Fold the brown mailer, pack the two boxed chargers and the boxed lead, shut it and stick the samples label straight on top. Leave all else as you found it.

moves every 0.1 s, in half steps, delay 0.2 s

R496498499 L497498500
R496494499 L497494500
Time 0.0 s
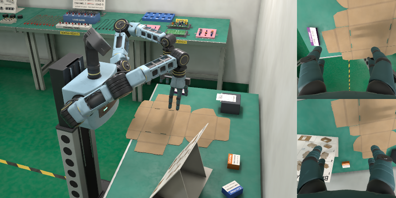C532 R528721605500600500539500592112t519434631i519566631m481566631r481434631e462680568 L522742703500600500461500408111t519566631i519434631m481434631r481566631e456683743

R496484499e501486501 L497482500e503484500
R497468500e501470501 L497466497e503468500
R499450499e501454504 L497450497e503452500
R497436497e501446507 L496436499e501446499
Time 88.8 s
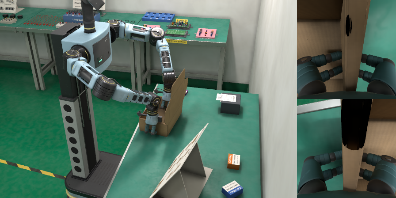C532 R497797639500600499538501593005t519493606i519514606m481513606r481492605e442703604 L522795695501600503540497591012t519514606i519485606m481485607r481513605e507703759

Lt500495494i500509492m500509493r500490491
Li500509492
Lt500495494i500510492m500509493r500490491
Lm500509493r500489490
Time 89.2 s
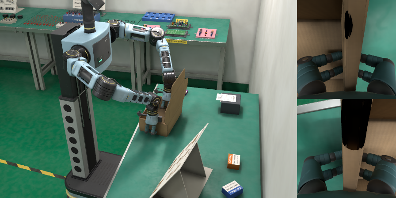C532 R497797639500600499538501593005t519493606i519514606m481513606r481492605e442703604 L522795695501600503540497591010t519513606i519487605m481487607r481512605e507703759

Lt500495493
Lt500494493i500509492m500508493r500489489
L503496500i500508493m500507494
Lt500495493
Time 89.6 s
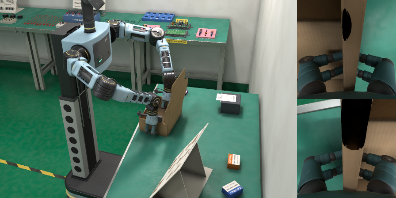C532 R497797639500600499538501593005t519493606i519514606m481513606r481492605e442703604 L522795696501600503540497591006t519512606i519489605m481489606r481511604e507703759

hold
hold
L503504500m500507495
L503512500t500498495i500504497m500503498r500493493
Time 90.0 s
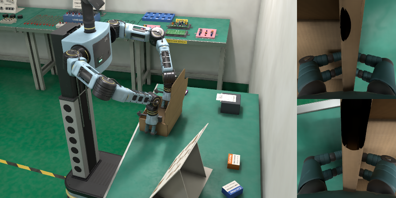C532 R497797639500600499538501593005t519493606i519514606m481513606r481492606e442703604 L523794696501600503540497591006t519512606i519489605m481489606r481511604e507703759

L503516500t500500497i500500499m500498501r500496496
L503518500t500501498i500497501m500496502r500498497
L501518499t500501498i500496501m500495502r500499497
L501520499t500494498i500506497m500504496r500493498
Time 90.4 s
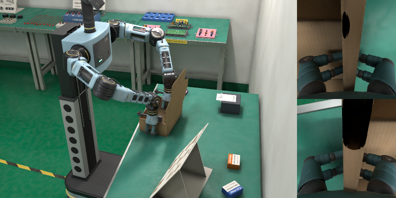C532 R498797639500600499538501593005t519493606i519514606m481513606r481492606e442703604 L523796696501600502540498591008t519513606i519488605m481488607r481511604e507704759

L500524497t500493499i500506498m500504496r500494500
L500528500t500495499i500505499m500504497r500495500
R503504497500500500500 L503502497500500500500i500503499m500501499
hold
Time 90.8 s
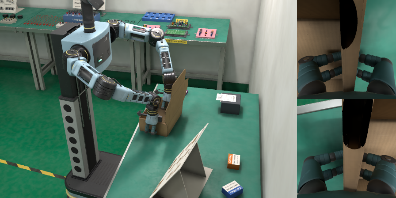C532 R497797639500600498538502593005t519493606i519514606m481513606r481492606e443703604 L523796696501600502540498592005t519511606i519489605m481488606r481511605e507704759

R504504499 L503504497
hold
hold
L499504499500502503500t500498499
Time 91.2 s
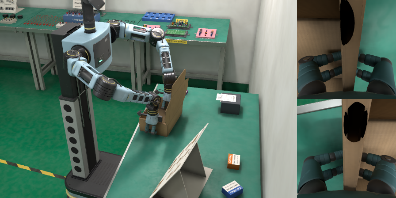C532 R498797639500600499538501592005t519492607i519514607m481513606r481492606e442703604 L523796696502600501540498592006t519511607i519488606m481487606r481511606e507704760

L497504497501502504500t500499499i500501499m500501499r500498499
L496504499t500501500i500499500m500499500r500501500
L497502497t500503500i500497500m500497500r500503500
L499498499t500503500i500497500m500496500r500503500
L499494499m500498500
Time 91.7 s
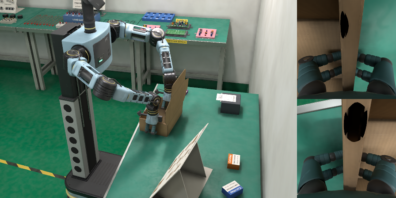C532 R498797639500600499538501592005t519492607i519514607m481513606r481492606e442703604 L523796696501600502541498591007t519511607i519488606m481487606r481511606e507704760

Li500499500m500501500
Lm500501500
hold
Lt500497502i500502503m500502503r500498503
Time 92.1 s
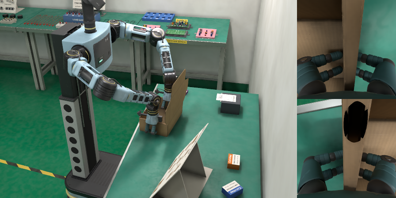C532 R498797639500600499538501592005t519492607i519514607m481513606r481492606e442703604 L523795695500600502541498591013t519514607i519485606m481485606r481514606e507704760

hold
Lt500497502i500503502m500502503
Lt500502500i500504500m500504501r500502501
Lt500503500i500505500m500504500
